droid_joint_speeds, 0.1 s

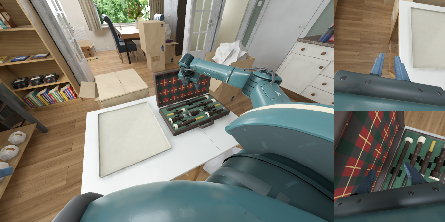R joints 73 64 -72 82 -130 88 84, 536 -531 169, 22 -49 -84, -92 -40 0, 72. L joints 28 65 -19 135 -119 81 32, 432 257 219, 58 -19 -79, -32 -95 -1, 25. Torso joints 356. Base. Head -35 43. Camera 98 -47 539, 60 -41 -68, -57 -82 0

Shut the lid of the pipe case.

[0.19, 0.14, 0.12, 0.09, 0.20, -0.10, -0.83, 0.34, -0.01, 0.00, 0.00, 0.00, 0.00, -0.01, 0.00, 0.77, 0.000, 0.000, 0.000, 0.00, 0.00, 0.00]
